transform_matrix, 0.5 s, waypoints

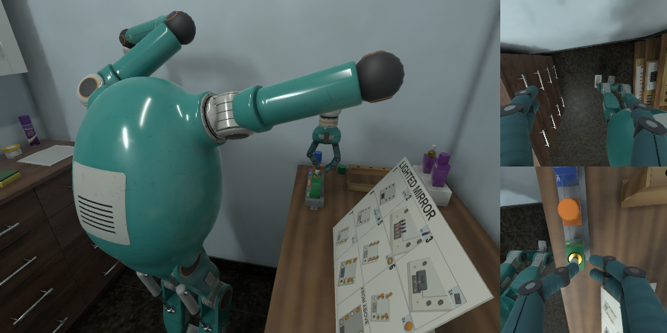R 314 -419 144, -1 1 -100, 16 -99 -1, 15, tips 0 -15 143, 12 16 146, -12 16 146. L 282 331 318, 0 -1 -100, 0 -100 1, 126, tips 0 75 145, 12 -74 147, -12 -74 147. Base. Camera -533 -555 559, 80 39 -45, 43 -90 -3
right matrix: 0.987 0.160 -0.006 0.314 0.160 -0.987 0.014 -0.419 -0.004 -0.015 -1.000 0.144; gripper: 0.015; thumb: 0.000 -0.015 0.143; index: 0.012 0.016 0.146; middle: -0.012 0.016 0.146
left matrix: 1.000 0.000 0.003 0.282 0.000 -1.000 -0.005 0.331 0.003 0.005 -1.000 0.318; gripper: 0.126; thumb: 0.000 0.075 0.145; index: 0.012 -0.074 0.147; middle: -0.012 -0.074 0.147
base: 0.000 0.000 0.000

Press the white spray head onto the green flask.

right matrix: 0.987 0.158 -0.007 0.314 0.158 -0.987 0.002 -0.421 -0.006 -0.003 -1.000 0.146; gripper: 0.023; thumb: 0.000 -0.023 0.148
left matrix: 1.000 0.000 0.003 0.283 0.000 -1.000 -0.004 0.330 0.003 0.004 -1.000 0.319
